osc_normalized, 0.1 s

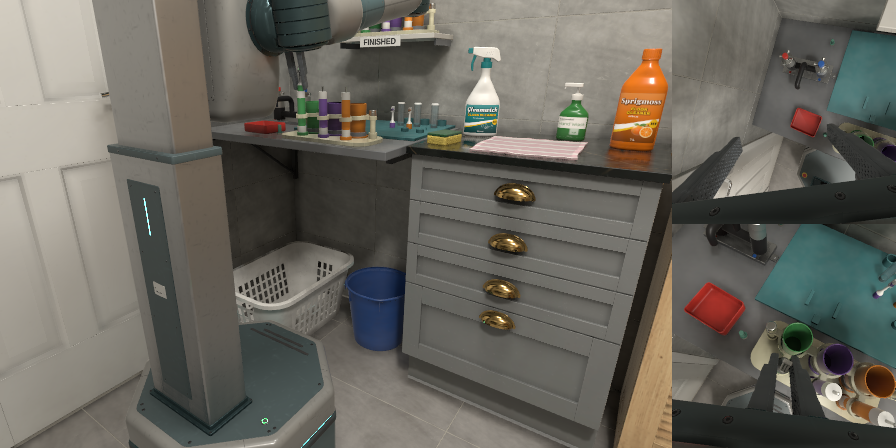R 417 61 1038, 40 14 -91, 34 -94 0, 17. L 497 263 1334, 7 31 -95, 42 -87 -25, 128. Base. Camera -654 -836 1093, 76 55 -35, 58 -81 -1

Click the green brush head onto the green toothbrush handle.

[0.002, 0.000, 0.006, 0.000, 0.000, 0.000, 1.00, 0.002, 0.001, -0.001, 0.000, 0.000, 0.000, -1.00, 0.000, 0.000, 0.000]
